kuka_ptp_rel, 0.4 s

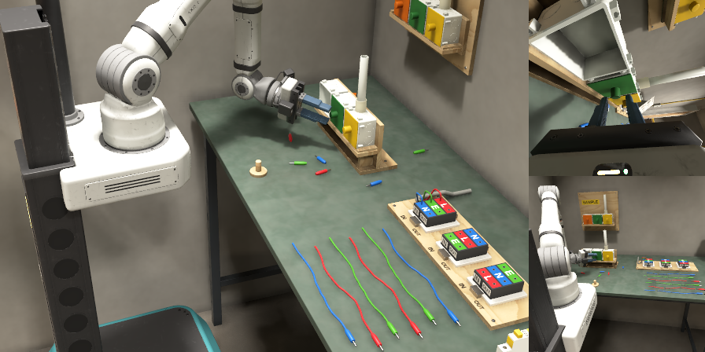R joints -23 51 129 -110 79 101, 551 -11 108, 68 -71 -19, -1 -26 96, 31. Torso joints 577. Base. Camera -233 -1553 1015, 31 78 -54, 93 -37 0

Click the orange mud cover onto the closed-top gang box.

PTP_REL {A1 -7.16, A2 -5.27, A3 7.11, A4 0.59, A5 -5.08, A6 -12.18}
GRIP(42.4)
